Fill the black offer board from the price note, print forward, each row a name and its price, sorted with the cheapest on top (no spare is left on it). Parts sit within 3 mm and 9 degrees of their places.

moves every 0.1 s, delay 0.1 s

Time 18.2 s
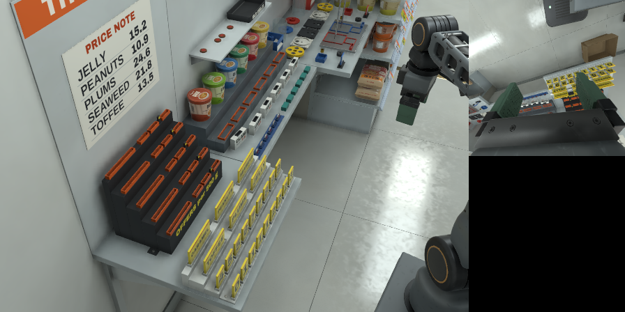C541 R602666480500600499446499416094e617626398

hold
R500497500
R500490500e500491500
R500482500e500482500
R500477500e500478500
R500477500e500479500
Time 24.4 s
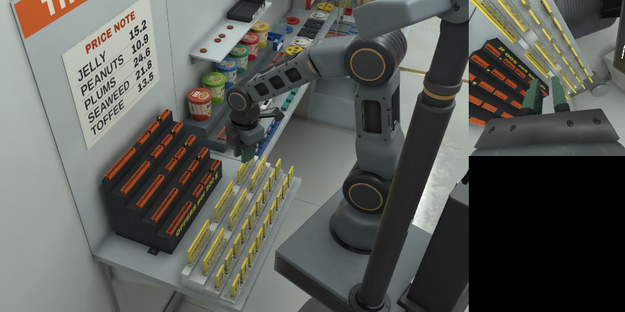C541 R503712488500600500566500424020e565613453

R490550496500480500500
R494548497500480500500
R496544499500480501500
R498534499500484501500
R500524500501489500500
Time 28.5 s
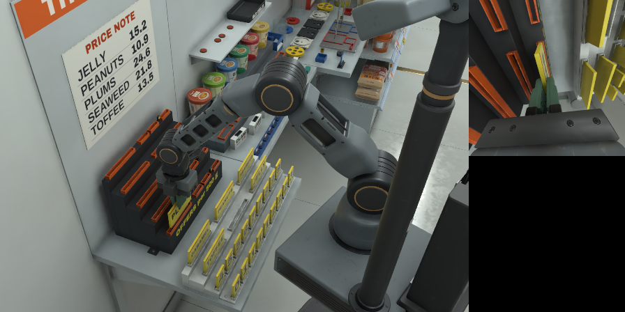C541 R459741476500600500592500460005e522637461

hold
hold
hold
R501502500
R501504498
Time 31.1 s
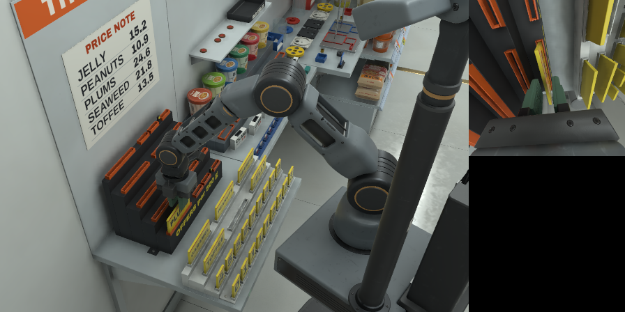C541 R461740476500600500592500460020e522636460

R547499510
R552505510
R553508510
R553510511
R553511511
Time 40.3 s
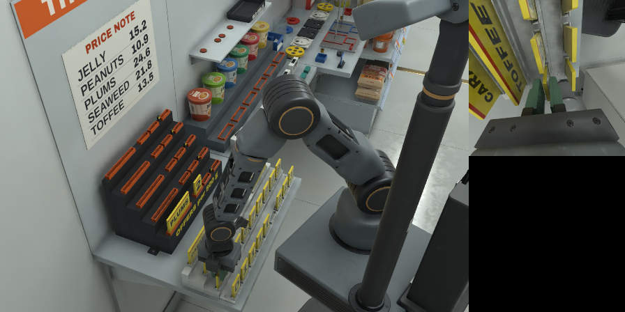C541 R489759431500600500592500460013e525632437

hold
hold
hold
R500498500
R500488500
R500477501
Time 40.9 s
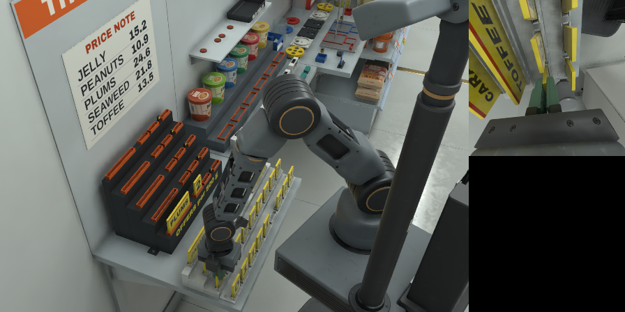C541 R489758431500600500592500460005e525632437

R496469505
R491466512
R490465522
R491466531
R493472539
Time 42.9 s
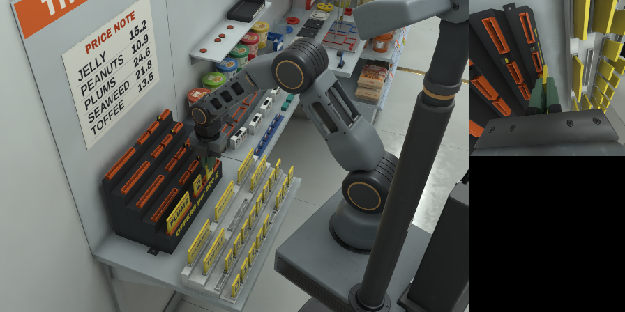C541 R478738512500600499592500460005e532634477

R493510505
R498503501
hold
hold
hold
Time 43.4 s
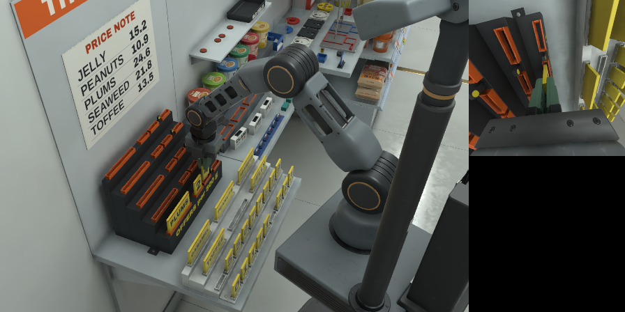C541 R475742515500600500592500460005e529638479

R500503500
R500505499
R500506499
R500505499
R500505500
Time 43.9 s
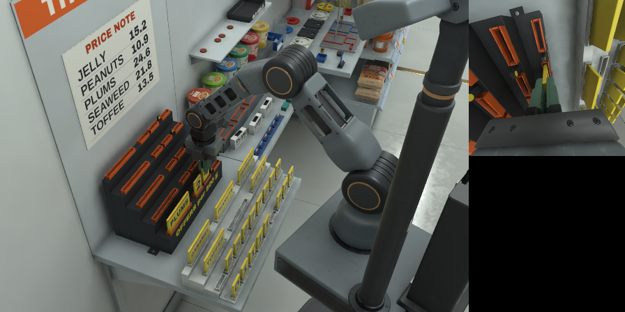C541 R475744515500600500592500460005e529639480

R500506500
R500506500
R500503500
R500501500
hold
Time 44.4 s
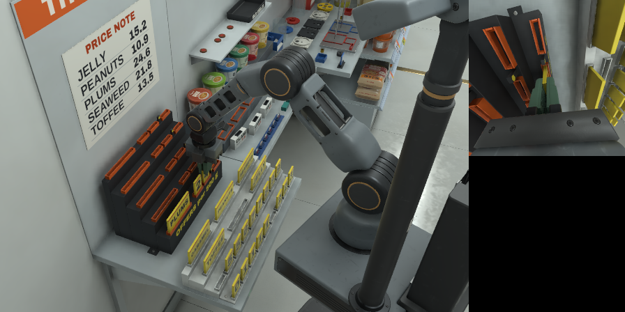C541 R475747515500600500592500460005e528640480

hold
R500500500500500500510
R500500500500500500508
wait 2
R500498500500500500507
R500489500
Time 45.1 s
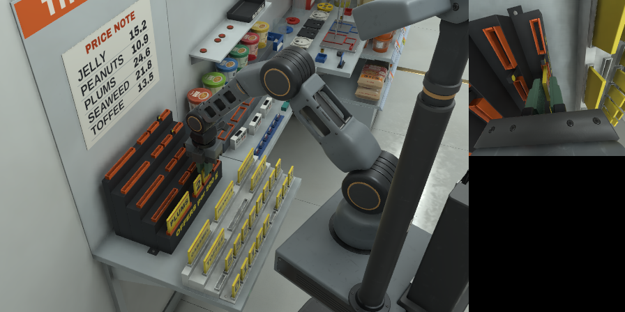C541 R475747515500600500592500460013e528640480

R501480498
R508480488
R516487474
R521497464
R525505459
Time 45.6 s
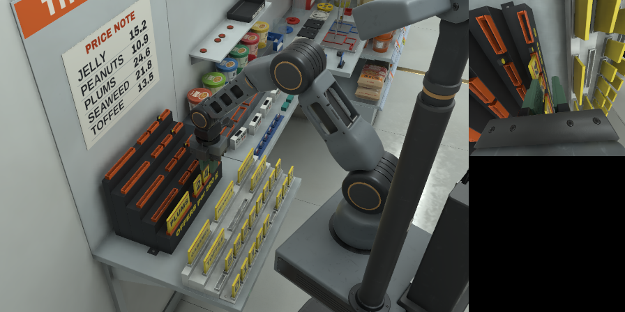C541 R480739508500600500592500460020e532633475

R527510457
R527511456
R527512456
R526513458
R524515460
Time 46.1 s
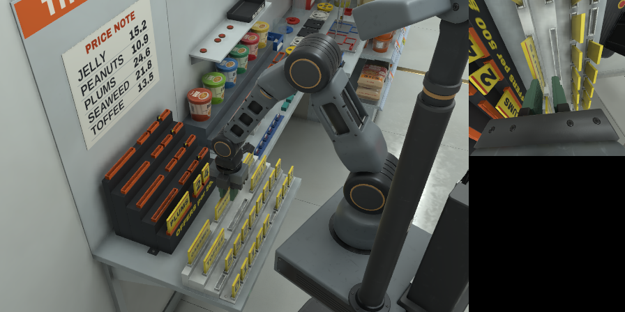C541 R497746482500600501592500460020e539624464

R522515464
R516515473
R510513483
R505509492
hold
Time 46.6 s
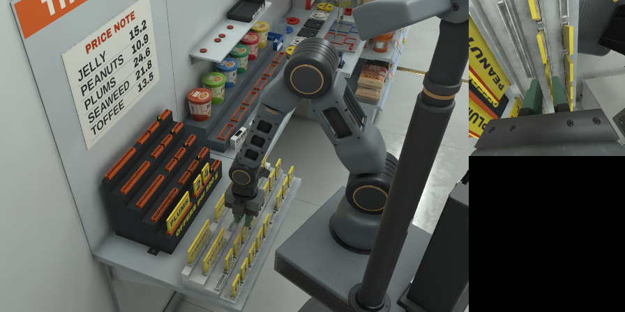C541 R505753469500600501592500460020e536625459

hold
hold
hold
R501507500
R501514500499500500493
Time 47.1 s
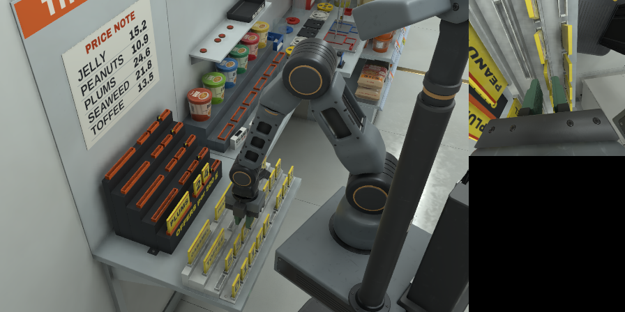C541 R505753469500600500592500460020e536625460

R500514500
R500510500
R501505500
hold
hold
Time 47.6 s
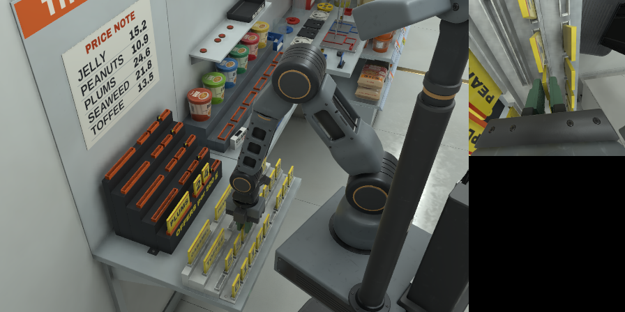C541 R505759469500600499592500460013e531629462

R500500500500500500487
hold
hold
hold
R500498500
R500489500
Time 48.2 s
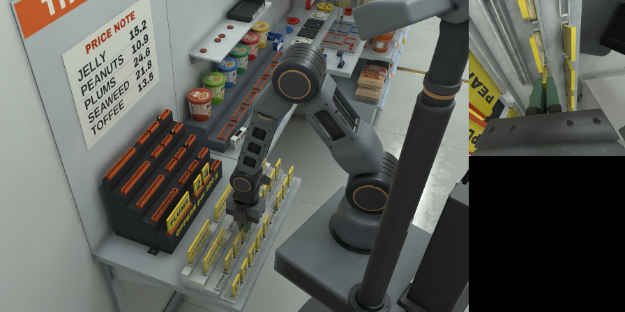C541 R506759469500600499592500460005e531629462

R499478501
R495469507
R491465514
R489466526
R489470537
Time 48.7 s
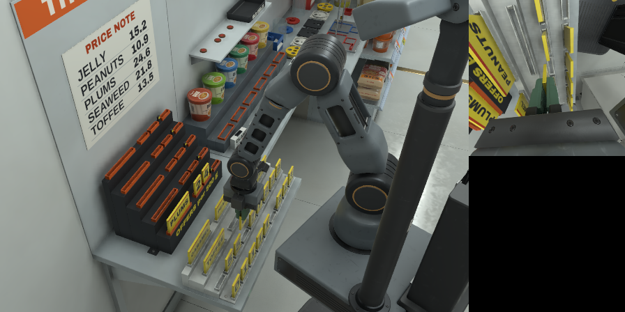C541 R503746472500600499592500460005e542622459

R489477545
R490484548501500500500
R490487550
R491488550
R491488550
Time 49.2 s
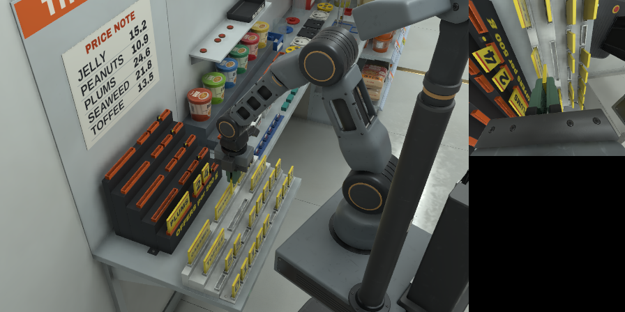C541 R497734496500600499592500460005e545621466

R490490549
R487497548
R484506546
R482518538
R481526527
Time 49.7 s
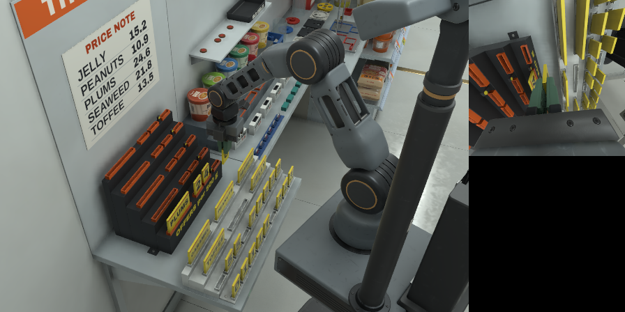C541 R489731523500600499592500460005e540629479

R484526516
R489521508
R494512502
hold
hold
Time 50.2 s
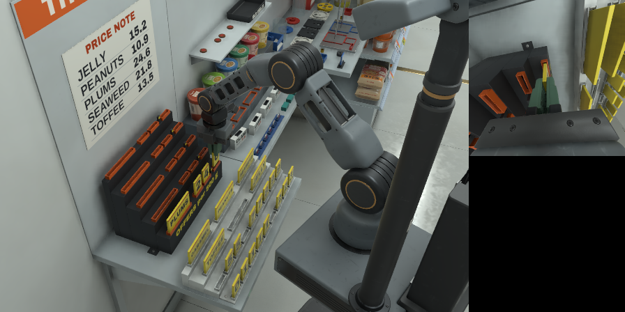C541 R482742531500600500592500460005e532640487

hold
hold
R500502499
R499504499500500499500
R499506499
R499506500
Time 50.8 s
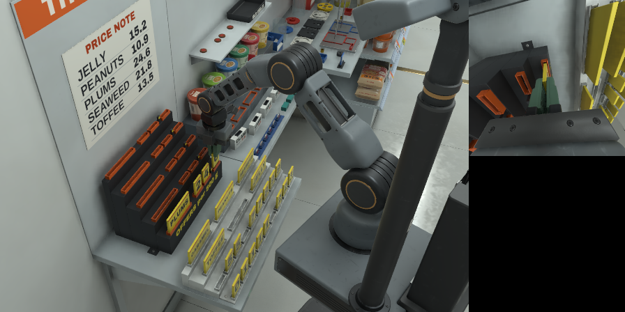C541 R482743531500600500592499460005e532641487

R500505500
R500505500
R500505500
R500504500
hold
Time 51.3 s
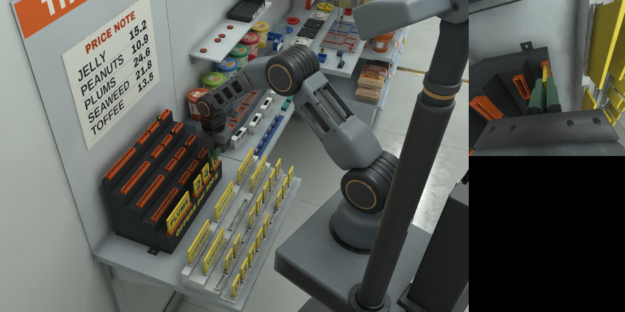C541 R482746531500600500592500460005e531643488

hold
R500496500
R500489500
R500490500
hold
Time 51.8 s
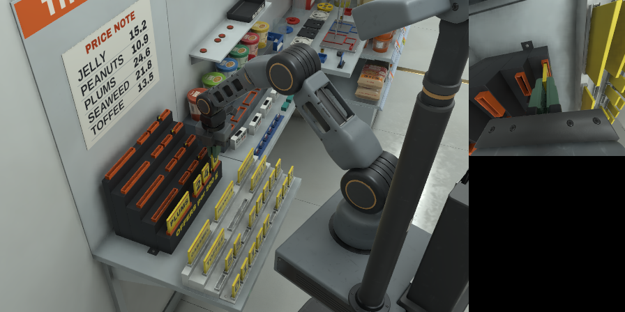C541 R482743531500600500592500460005e532641487

hold
hold
hold
R500500500501500501500
R500502500
R500504500500500500500
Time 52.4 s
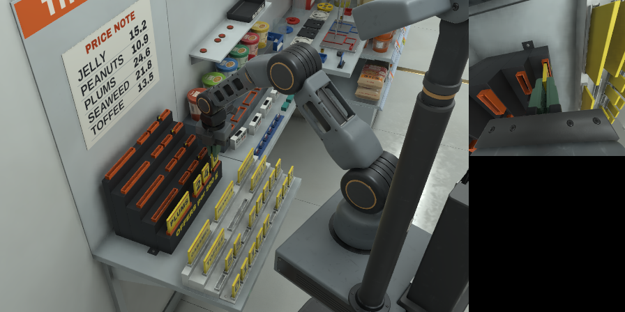C541 R482743531499600501592501460005e532641487

R500506500
R500506500
R501505500
hold
hold
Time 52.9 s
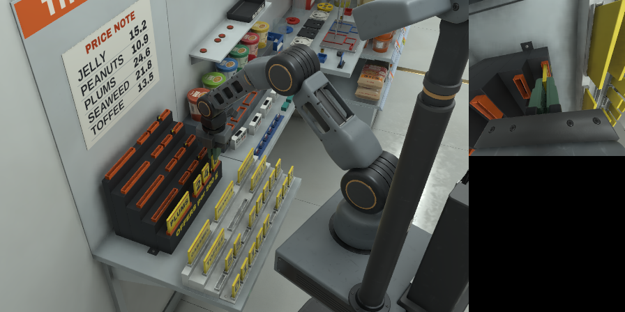C541 R482746531500600500592500460005e531642487

R500500500500500500510
R500500500500500500508
hold
hold
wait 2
R500500500500500500507
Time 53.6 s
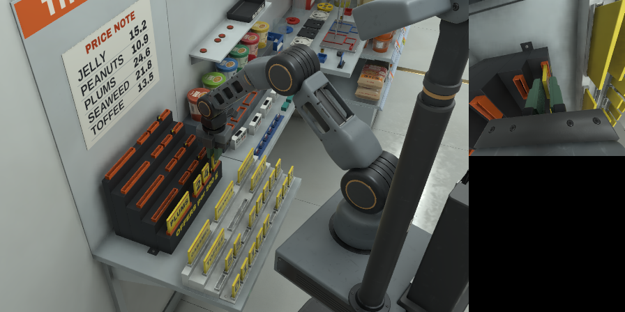C541 R482746531500600500592500460013e531642488

R500493500
R500482500
R507480499
R519489498
R529499497
